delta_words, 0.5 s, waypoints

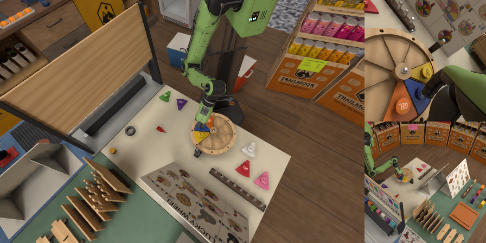R 64 767 412, -3 94 34, -45 29 -84, 54, tips 15 12 125, 23 81 125, 7 81 125, -10 40 66. Base. Camera 849, -6 89 46, 100 6 0

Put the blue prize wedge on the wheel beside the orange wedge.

R right 31 up 1 away 30 tipnear 1 ccw 3 tipright 4 open 1t500500500i502502501m500500500r500500500 B500500500
